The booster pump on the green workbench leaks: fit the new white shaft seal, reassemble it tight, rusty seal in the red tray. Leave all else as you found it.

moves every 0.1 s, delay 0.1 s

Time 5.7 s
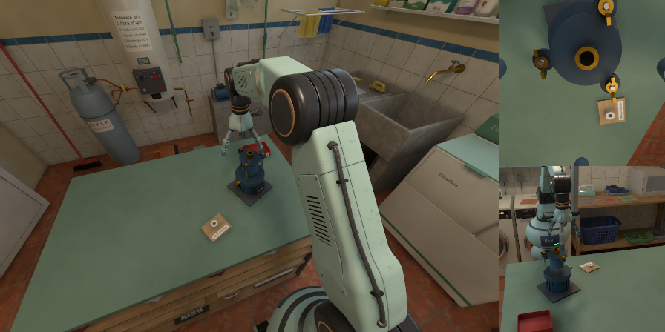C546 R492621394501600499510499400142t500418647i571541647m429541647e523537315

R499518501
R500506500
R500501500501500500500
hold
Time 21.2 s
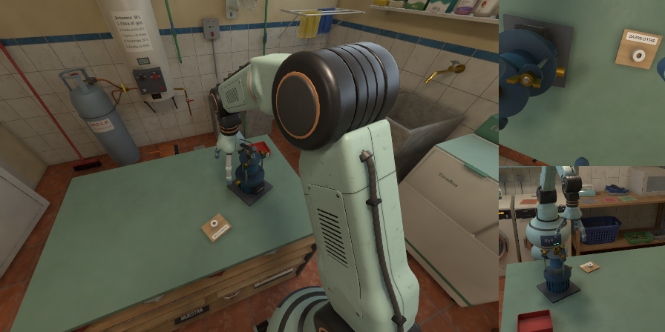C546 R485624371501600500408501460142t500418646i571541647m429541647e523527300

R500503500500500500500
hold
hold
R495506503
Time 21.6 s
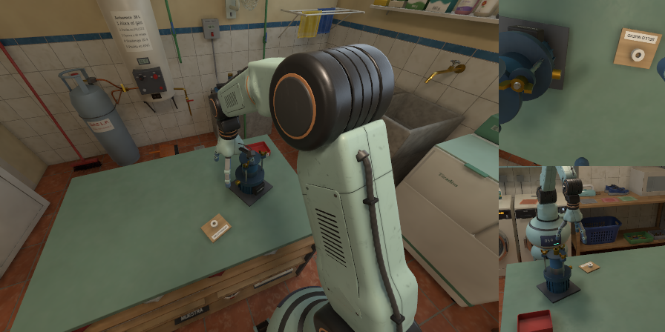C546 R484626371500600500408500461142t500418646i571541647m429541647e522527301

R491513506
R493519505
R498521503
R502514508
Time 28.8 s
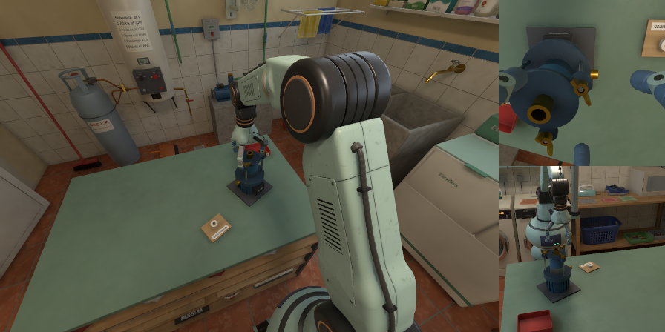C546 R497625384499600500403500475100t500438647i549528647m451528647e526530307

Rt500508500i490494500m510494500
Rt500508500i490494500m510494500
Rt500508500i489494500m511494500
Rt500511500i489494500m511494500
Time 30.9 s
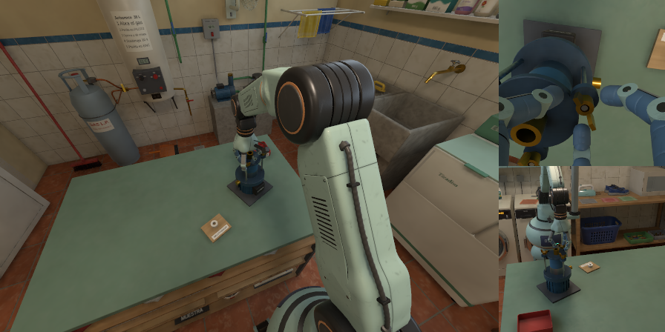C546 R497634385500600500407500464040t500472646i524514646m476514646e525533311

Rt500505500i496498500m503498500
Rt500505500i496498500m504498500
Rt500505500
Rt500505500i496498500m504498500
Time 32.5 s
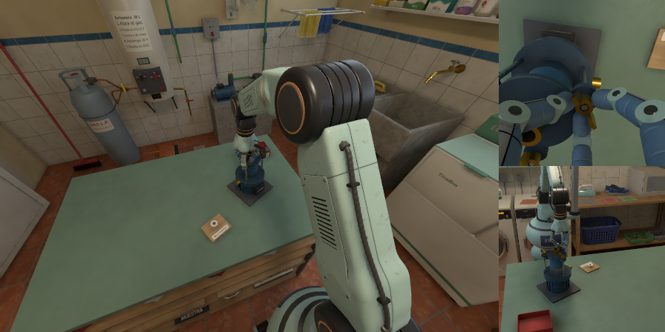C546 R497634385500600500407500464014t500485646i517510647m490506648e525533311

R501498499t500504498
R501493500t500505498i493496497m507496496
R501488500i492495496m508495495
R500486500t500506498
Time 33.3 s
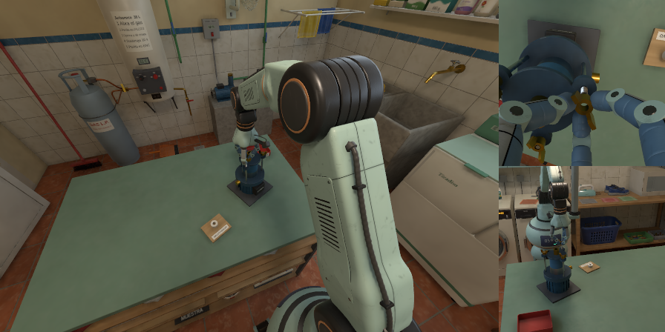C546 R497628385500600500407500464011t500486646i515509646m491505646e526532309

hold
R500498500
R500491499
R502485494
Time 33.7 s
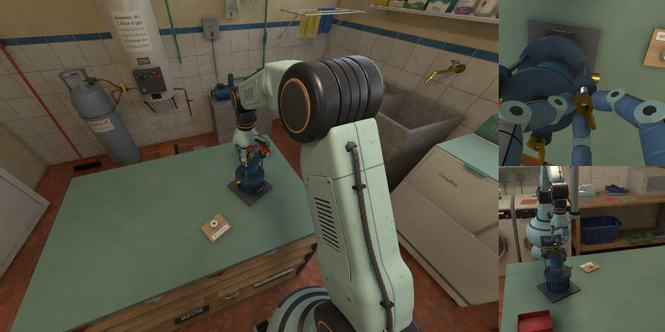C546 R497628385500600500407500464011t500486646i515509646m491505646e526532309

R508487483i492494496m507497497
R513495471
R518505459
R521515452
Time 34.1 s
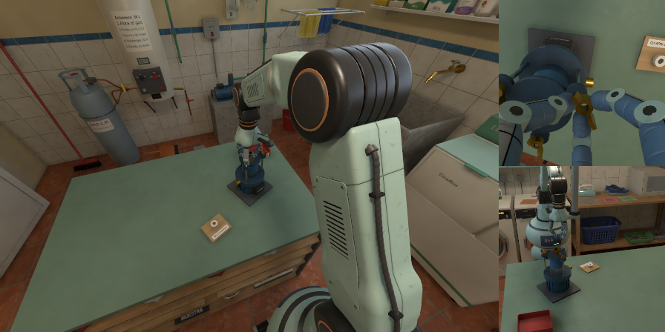C546 R500623378500600500407500464012t500486646i515509646m491505646e529526302

R521528454t500507497i490494495m508495496
R518540460499500499500t500508496i489493494m509495495
R513549469t500509496i488492494m510494494
R510555476
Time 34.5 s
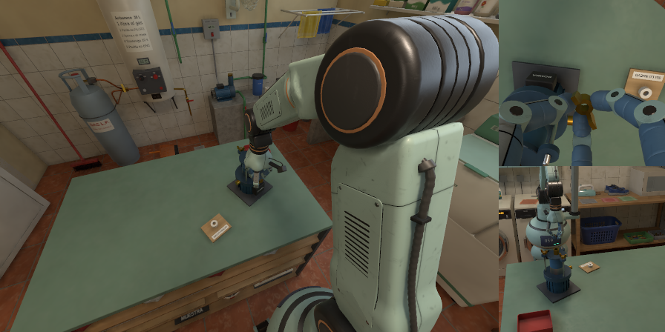C546 R509635359500600500407500464011t500486646i515509646m491505646e532520293

R508558482
R506559487m509495495
R503560492
R502558495
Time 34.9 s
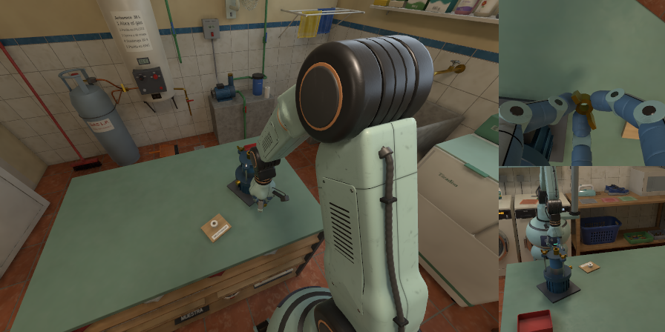C546 R512661350500600500407500464011t500487646i515509646m492505646e529526303

R501552497
R501543499
R500529500
R500517500
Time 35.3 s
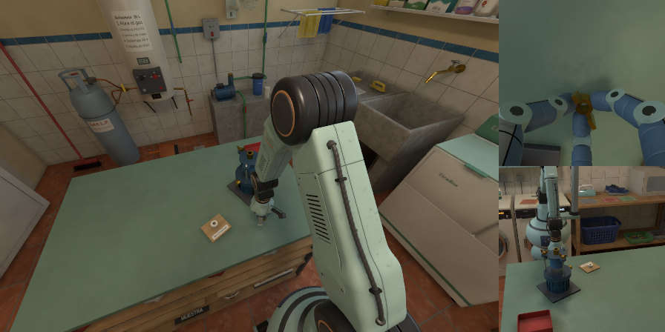C546 R513684348501600499407500464011t500487646i515509646m492505646e524540317

R500507500i489492494m508496496
Rt500506497i492494495m506498497
Ri492495496m507496495
Ri491494496m509495495
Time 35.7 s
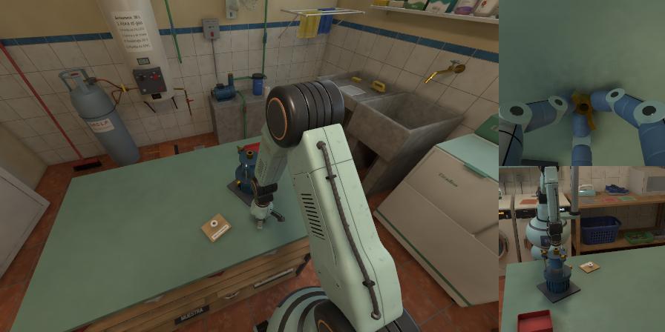C546 R513688349500600500407500464011t500487646i515509646m492505646e523543320

Rt500504498i494496497m506497497
Rt500501500i498499500m502499500
R500500500t500498500i501501500m499501500
Rt500496500i503502500m497502500
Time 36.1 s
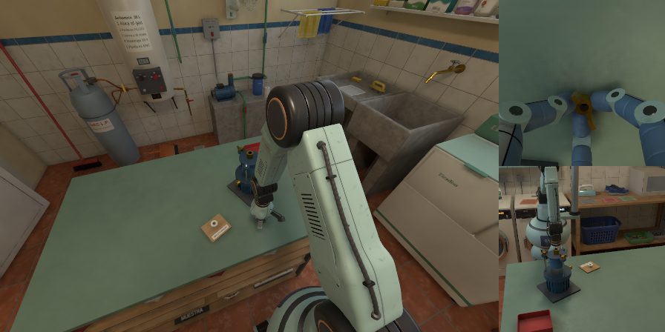C546 R513688349500600500407500464011t500486646i515509646m491505646e523543320

R500496500t500494500i506503500m492505500
R500482500t500486500i513507500m483510500
R500467500t500489501i509504501m486508501
R500452501i503502500m492505500
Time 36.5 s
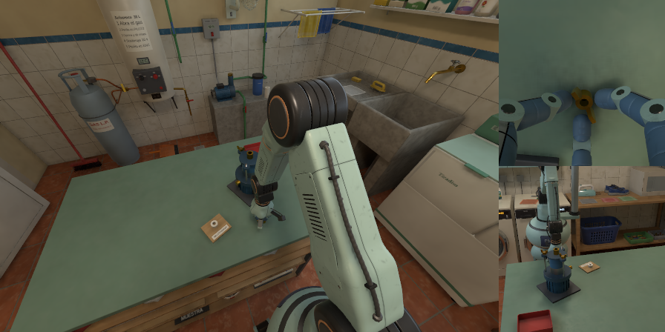C546 R513685348501600500407500464027t500478646i521513646m484509646e523540318

R500442503t500499500i499499500m498501500
R500438507
R500437511
R501440517499501500500
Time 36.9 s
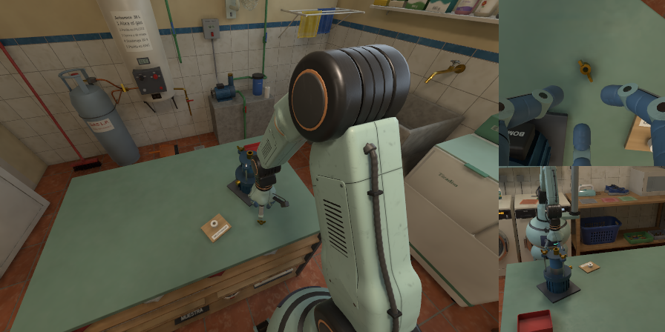C546 R513660350500600500407500464040t500472646i525514646m476514646e529526302

R501443524499502500500
R501446533500502500500
R501453540500503500500
R502461549500504500500
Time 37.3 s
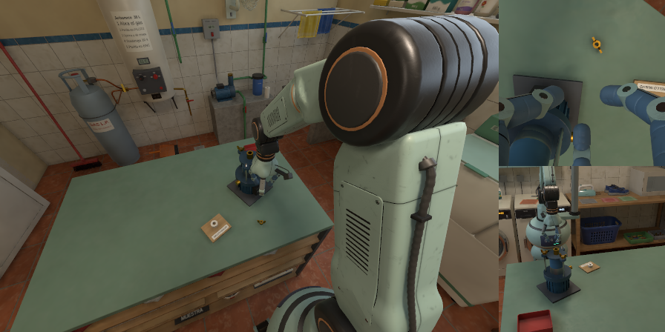C546 R513635360500600500406500466039t500472646i524514646m476514646e534520293

R502471557500504500500
R502482563500504500500
R502492562500504500500
R502502553500504500500
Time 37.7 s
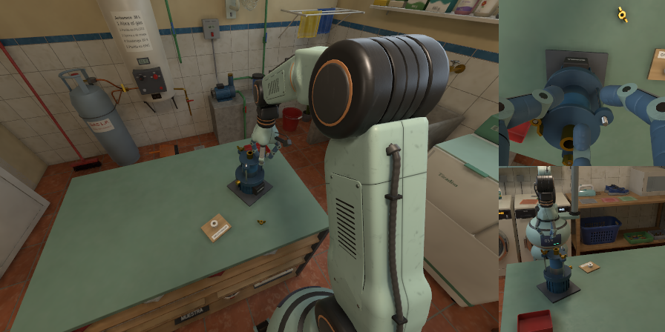C546 R514621383500600500404500471039t500472646i524514646m476514646e534527305

R502508541
R501513524501502500500
R501513509
R500507502
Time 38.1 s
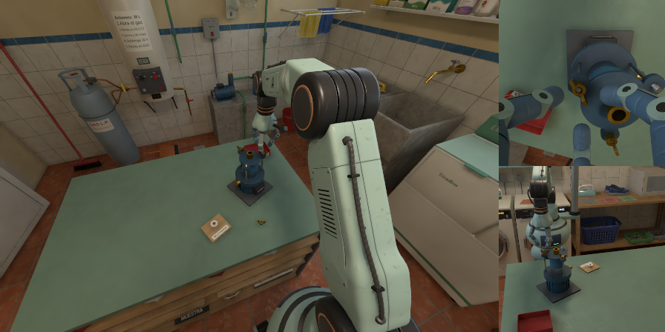C546 R515624401500600499403500475039t500472646i524514646m476514646e532538318

R500502500
hold
hold
R501508501500496500500
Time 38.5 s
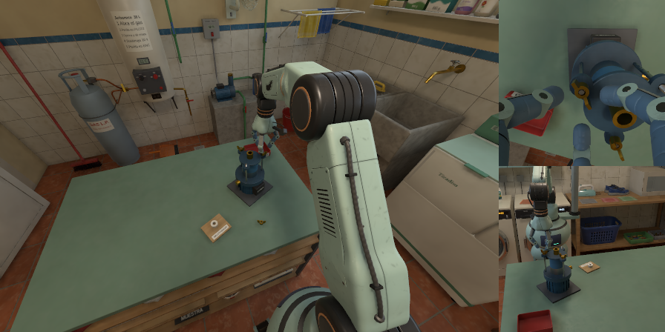C546 R515626401500600500403500476039t500472646i524514646m476514646e532539319

R501516502500493500500
R500520502
R500519501
R500510500
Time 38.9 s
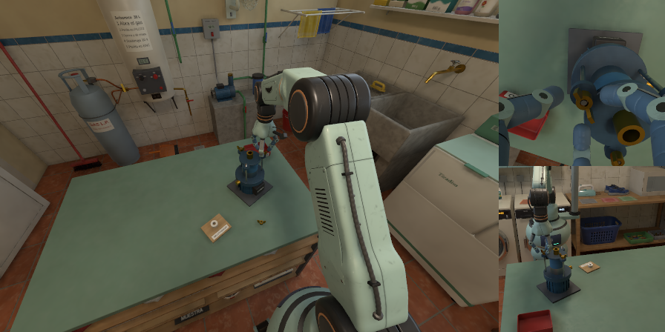C546 R516633402500600500405500470039t500472646i524514646m476514646e532541321

hold
R500500500
hold
Rt500504500i496498500m503498500
hold
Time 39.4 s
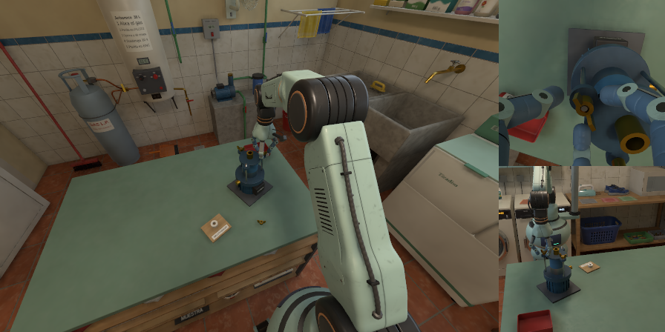C546 R516634402500600500405500470039t500472646i524514646m476514646e532542321

Rt500504500m503498500
Rt500504500i496498500m503498500
Rt500504500i496498500m503498500
Rt500504500i496498500m503498500
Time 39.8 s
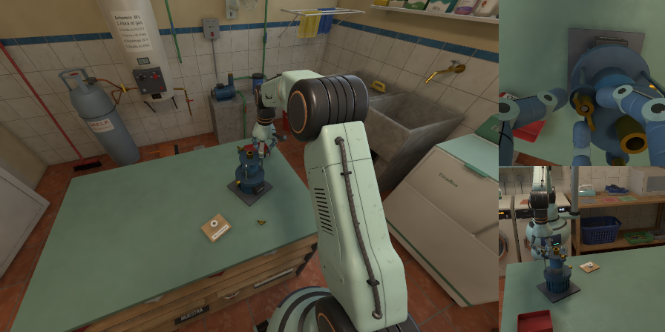C546 R516634402500600500405500470030t500477646i520512646m479512646e532542321

Rt500504500i496498500m503498500
Rt500504500i496498500m503498500
Rt500504500i496498500m504498500
Rt500504500i498499500
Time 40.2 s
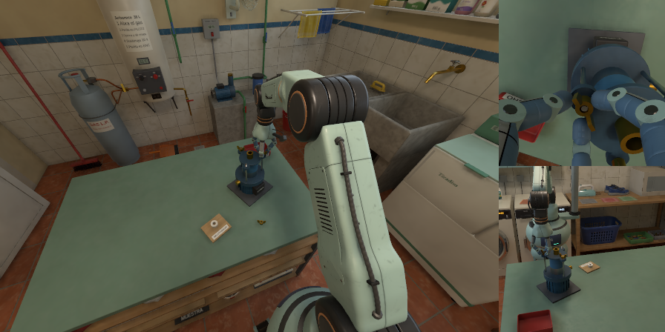C546 R516634402500600500405500470021t500483646i516509646m483510646e532542321

Rt500504501i501500500m504498501
Rt500504500m504498500
Rt500499500m504498500
Rm505497500
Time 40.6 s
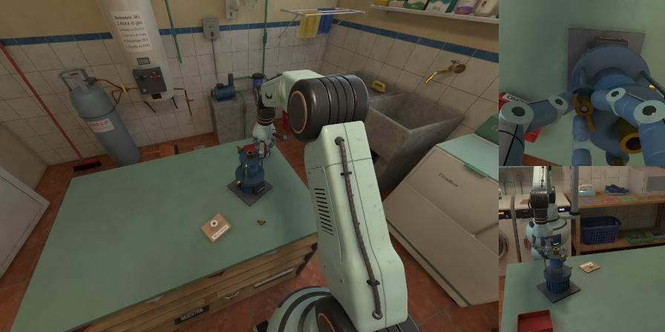C546 R516634402500600500405500470015t500487647i516509647m487507647e532542321

Rt500501500i499499500m501500500
Rt500506498i494497497m504498497
Rt500508497i492496496m506497496
Rt500506497
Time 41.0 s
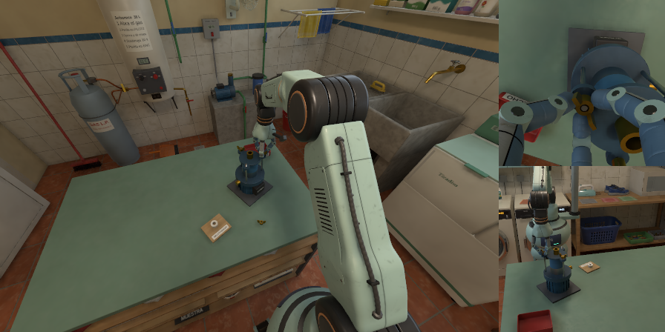C546 R516634402500600500405500470014t500487647i516509647m489506647e532542321

R500499500t500506497i492495496m507496496
R500494500t500507497i491494496m508495496
R500489500
R500486500
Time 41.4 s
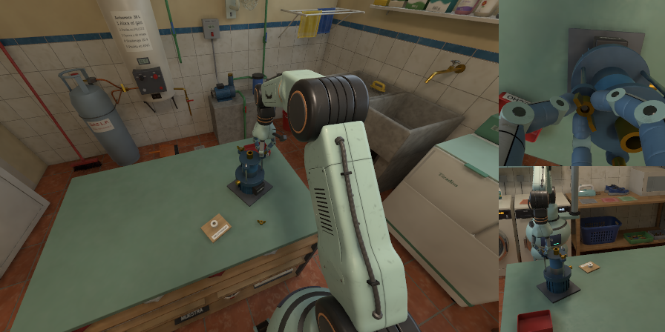C546 R516633402500600500405500470012t500488646i515509646m489506646e532541321

R500486500i491494495m509496495
R500492500
hold
hold
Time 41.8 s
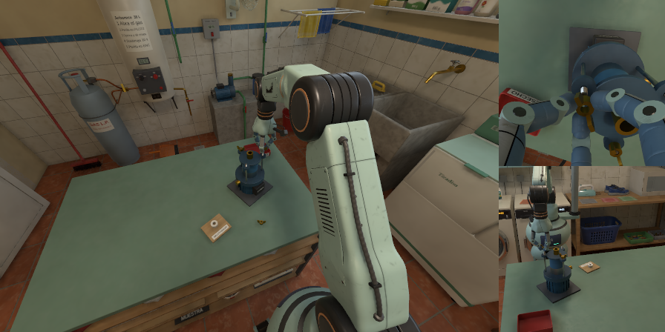C546 R516628402500600500405500470012t500488646i515509646m490505646e532540320

R500500500
R500498500t500508496m508497496
R501492500
R504486500
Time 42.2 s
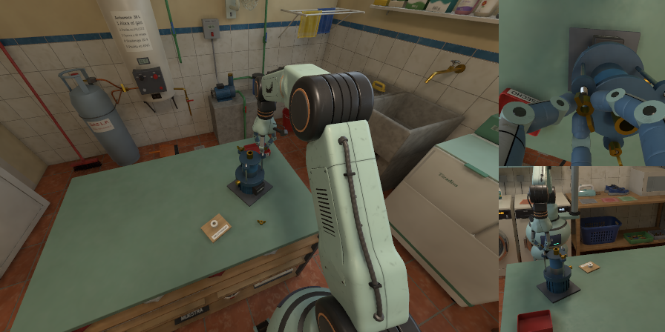C546 R516628402500600500405500470011t500488646i515509646m490505646e532540320

R515487500
R528493501
R540503502
R548513502i491493495m509498496
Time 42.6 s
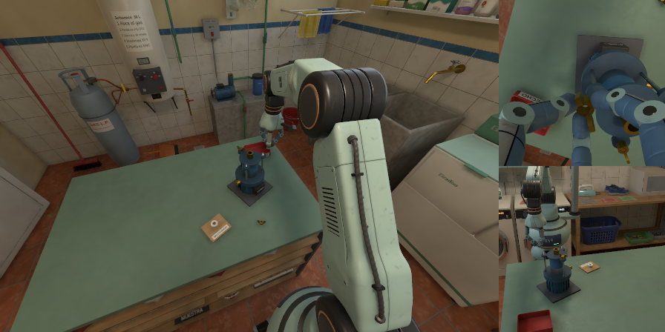C546 R525623402500600500405500470011t500488646i515509646m490505646e535538319

R547526501
R541538501
R533548501i490493494
R526554501t500509496i488493494m510496495
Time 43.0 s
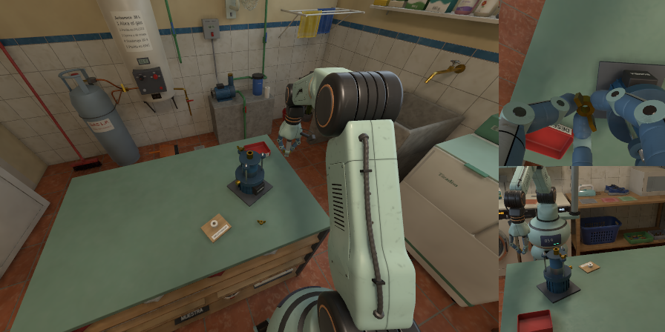C546 R544637403500600500405500470012t500488646i515509646m490506646e543540321

R518557501t500509495i487492493m511495494
R513559500
R509560500
R505558500
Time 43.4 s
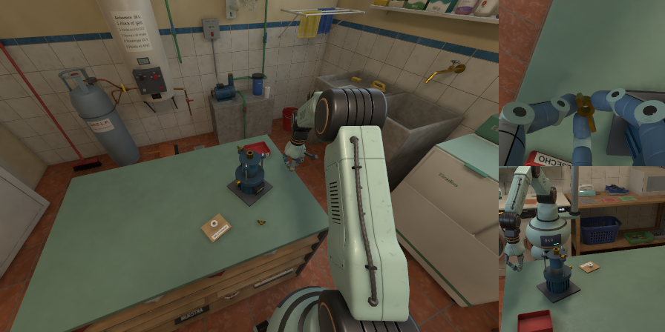C546 R552663403500600499405500470011t500489646i515509646m490506646e547549330

R503553500
R501546500
R500533500
R500520500
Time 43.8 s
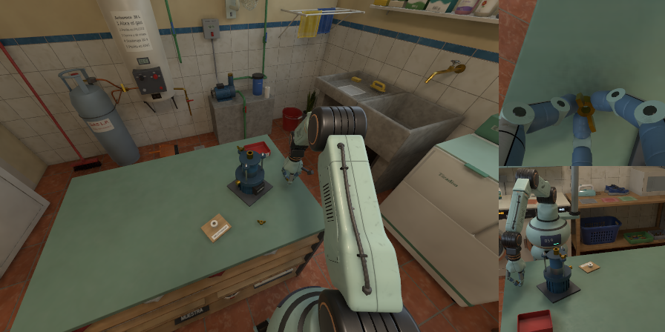C546 R553685403500600499405500470011t500489646i515509646m490506646e548562337

R500509500
hold
hold
Rt500504498i494496497m506498497
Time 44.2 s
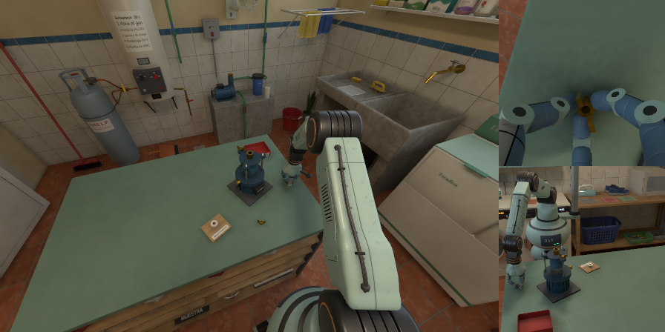C546 R553688403500600500405500470011t500489646i515509646m490506646e549566339

R500500500t500501500i500500501m501500500
Rt500498500i502501500m498501500
R500497499t500496500i504502500m497502500
R500486499t500488500i510505500m489506500
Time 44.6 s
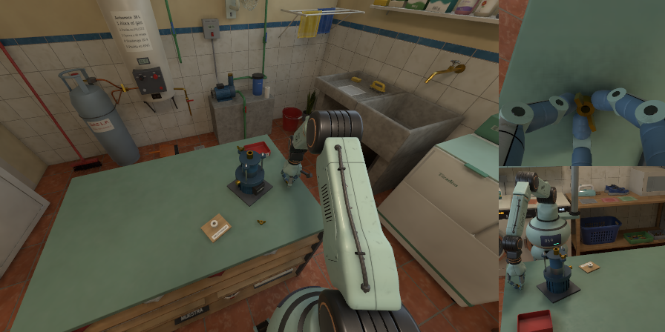C546 R553688403500600500405500470015t500487646i517510646m488507646e549566339

R500472500t500486500i511506500m487508500
R499457500i506503500m490506500
R497447500t500495500i501500500
R493442501
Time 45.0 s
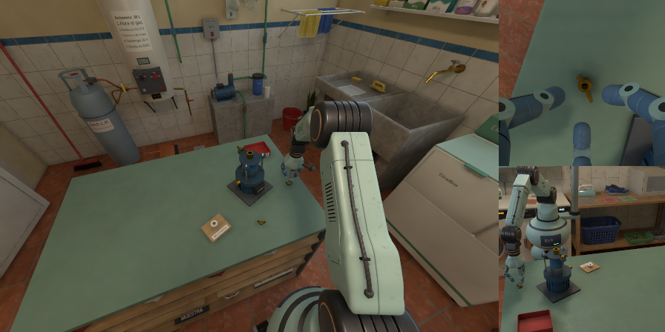C546 R553673403500600500405500470040t500473646i526515646m477514646e548558335

R489442501
R484443501
R479444502
R472449503499501500500
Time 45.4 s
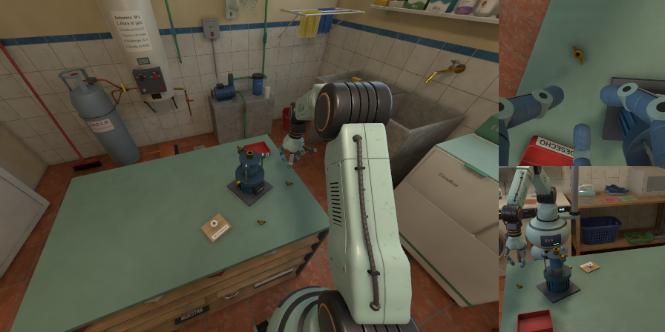C546 R547648403500600500405500470040t500472646i525514646m476514646e546545327

R465454503
R457460504500501500500
R451468504500502500500
R447476505
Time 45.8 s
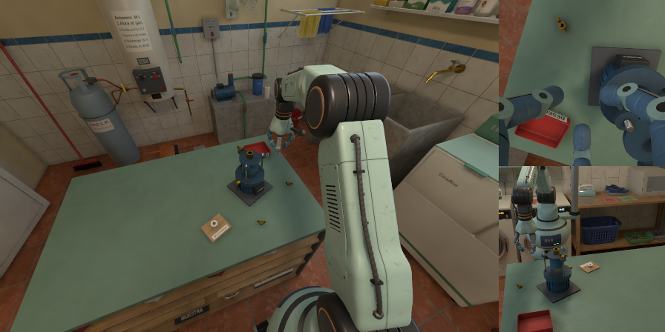C546 R530628405500600500404501472040t500472646i524514646m476514646e539540322

R444482506500501500500
R441489506500502501500
R442495505500502501500
R451501504
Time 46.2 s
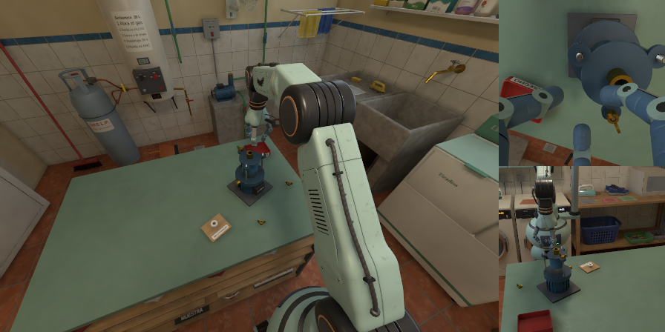C546 R505621407500600500403500474040t500472646i524514646m476514646e529544323

R463507503500501500500
R480511502
R492513502
R499509501
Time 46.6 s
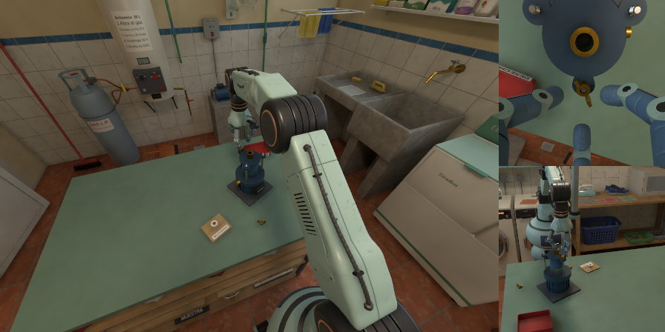C546 R492624408501600500403501475040t500472646i524514646m476514646e521552326

R500503500
hold
hold
R500508500500498500500
R500516501500496500500
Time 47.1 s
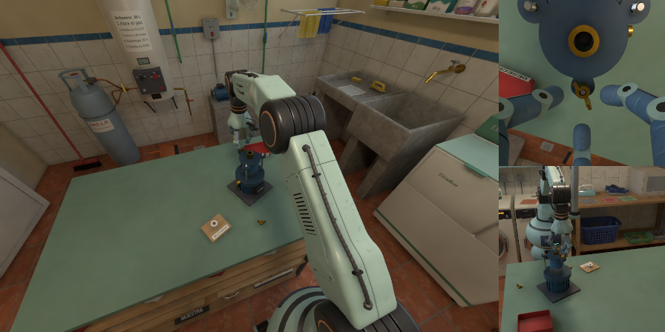C546 R491626408500600500403500475040t500472646i524514646m476514646e520552327

R500520501500496500500
R501517500
R501511500
hold
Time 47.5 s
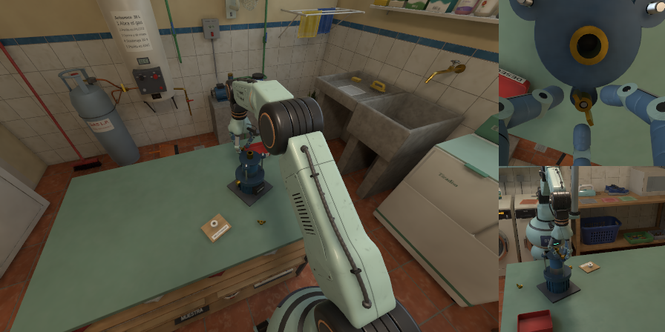C546 R492633408501600500404500471040t500472646i524514646m476514646e520554328

hold
hold
Rt500504500i496498500m503498500
hold
Rt500504500i496498500
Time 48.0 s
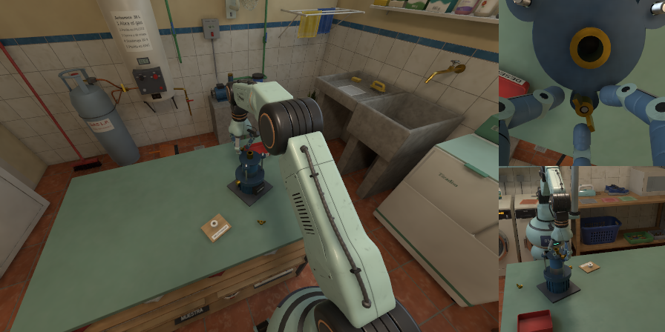C546 R492634409501600500404500471036t500474646i523513646m477513646e520554328

Rt500504500i496498500m503498500
Rt500504500i496498500m503498500
Rt500504500i496498500m503498500
Rt500504500i496498500m503498500
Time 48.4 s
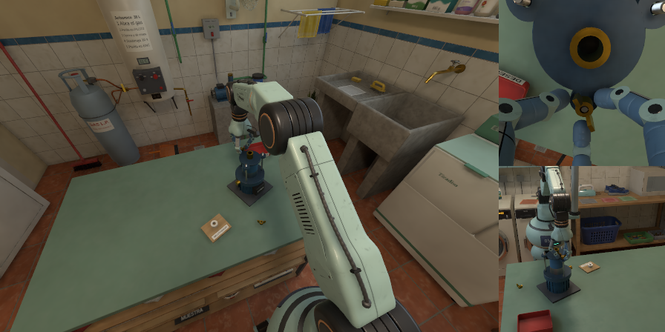C546 R492634409501600500404500471027t500479646i518511646m480511646e520554328

Rt500504500i496498500m503498500
Rt500504500i496498500m503498500
Rt500504500i496498500m503498500
Rt500504501i501500500m503498501
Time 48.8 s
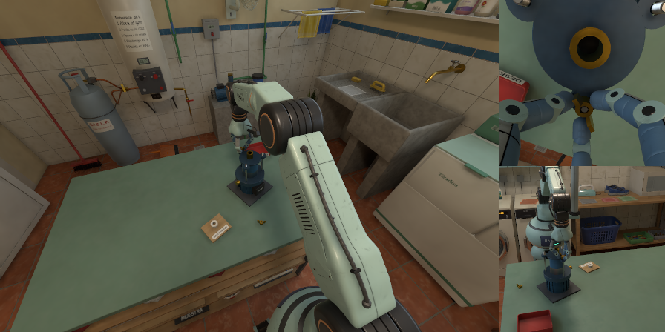C546 R492634409501600500404500471018t500484646i515509647m484509646e520554328

Rt500504500m504498500
Rt500501500i501500499m504498500
Rt500499500m505498500
Rt500501499i499499499m501500499
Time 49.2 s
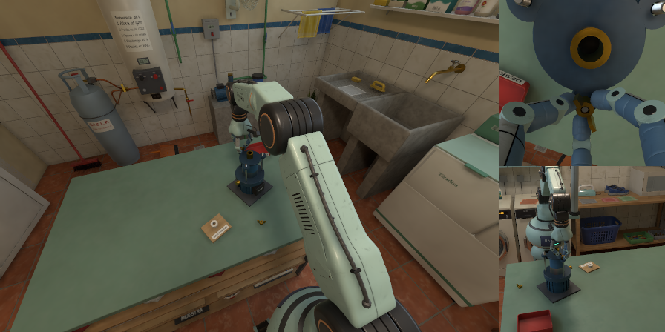C546 R492634409501600500404500471015t500487647i516509647m487507647e520554328

Rt500505498i494497498m505497497
Rt500507497i492496497m506497496
Ri492496496m507496496
R499496500t500506497i491495496m508496496
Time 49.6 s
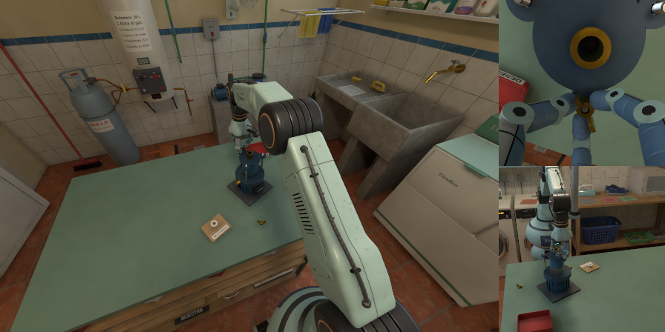C546 R492634409501600500404500471012t500488646i515508646m488507646e520554328

R499491500
R500487500t500506497
R500486500
R500489500
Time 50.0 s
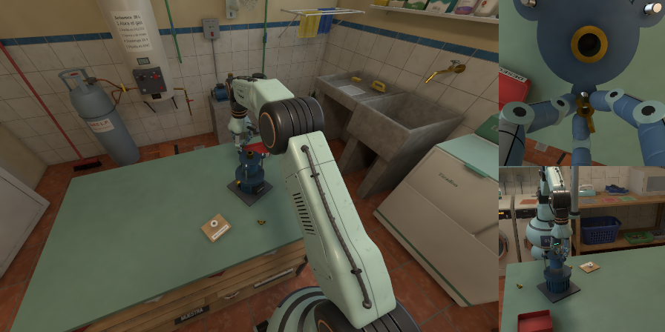C546 R492630409500600500404500471012t500488646i515508646m488506646e520553327

hold
hold
R500500500
hold
R501496499
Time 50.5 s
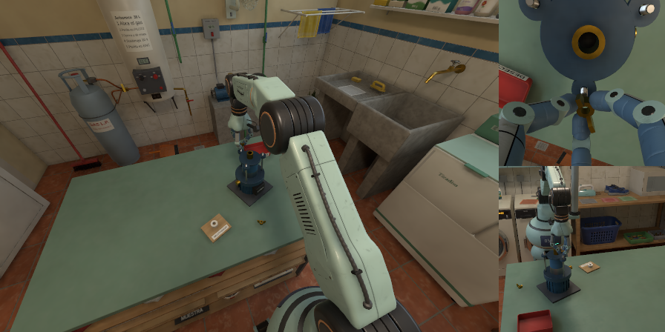C546 R492628409501600500404500471012t500488646i515508646m488506646e520553327

R502490498
R509487491
R520489478
R531492465
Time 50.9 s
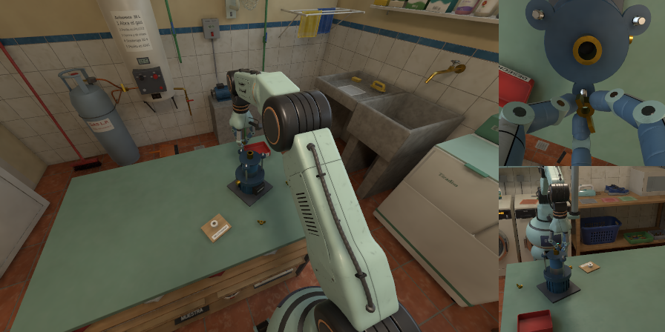C546 R494624406500600500404501471012t500488646i514508646m488506646e521550325

R540496455t500506497i491494495m509497496
R544501452t500507496i489494494m510497495
R545507451499500500500t500508496i488493493m511496494
R543516452t500509496m512495494
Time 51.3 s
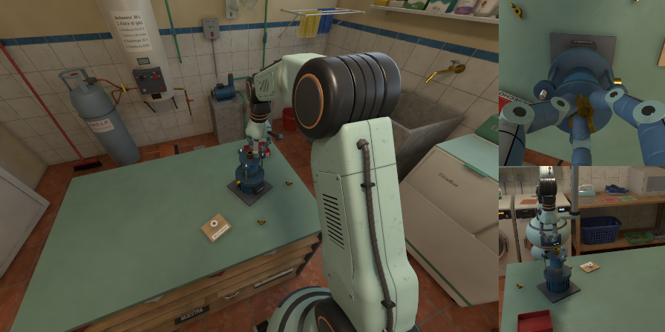C546 R512624387500600501404500471011t500489646i514508646m488507646e531531310

R539527456
R534538462
R529548468i488493493
R522554475
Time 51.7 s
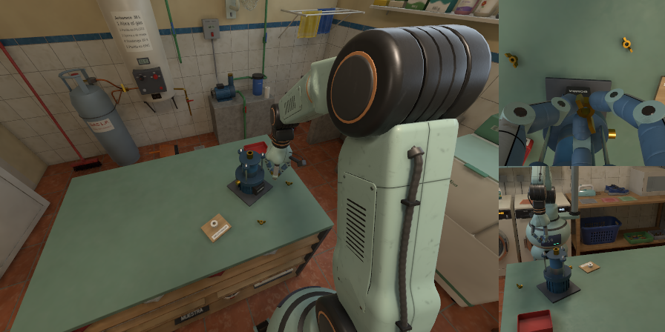C546 R528637369500600500404500471011t500489646i514508646m489507646e538523299

R517559481
R512562487
R508564491500500500500
R505560495
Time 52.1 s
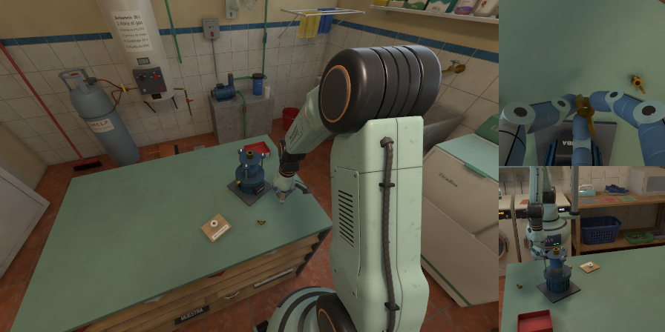C546 R535664361500600500404500471011t500489646i514508646m489507646e539528308

R503556497
R501544498
R500528499
R500515500
